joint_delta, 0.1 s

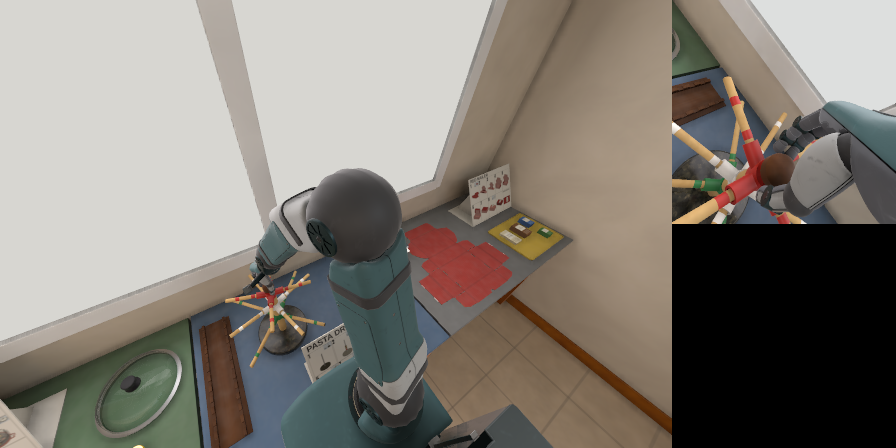R joints -16 12 131 8 0, 472 137 331, -14 -4 -99, 95 28 -14, 42, tips 15 18 124, 24 74 125, 6 75 125. Torso joints 768. Base. Camera 14 133 966, 65 -35 -67, -48 -88 0

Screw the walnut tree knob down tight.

R500500500500500503t500498500i500502500m500502500 B500500500
